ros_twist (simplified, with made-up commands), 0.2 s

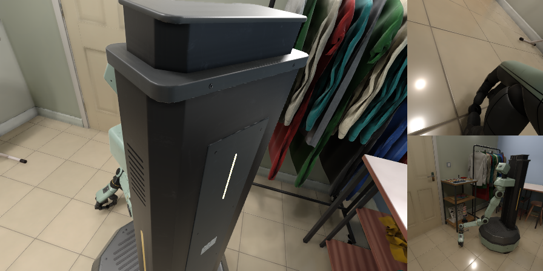R 549 37 25, 0 0 -100, 22 98 0, 7, tips 22 37 128, 25 73 131, 8 54 75, -14 52 67. Base. Camera -309 212 1209, 55 -58 -60, -65 -75 13

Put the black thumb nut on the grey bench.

twist: {linear: {x: -0.002, y: 0.000, z: 0.013}, angular: {x: 0.00, y: 0.00, z: 0.00}}
gripper: {position: 0.000}
thumb: {thumb_x: 0.000, thumb_y: 0.000, thumb_z: 0.000}
index: {index_x: 0.000, index_y: 0.000, index_z: 0.000}
middle: {middle_x: 0.000, middle_y: 0.000, middle_z: 0.000}
ring: {ring_x: 0.000, ring_y: 0.000, ring_z: 0.000}
cmd_vel: {linear: {x: 0.000, y: 0.000}, angular: {z: 0.00}}
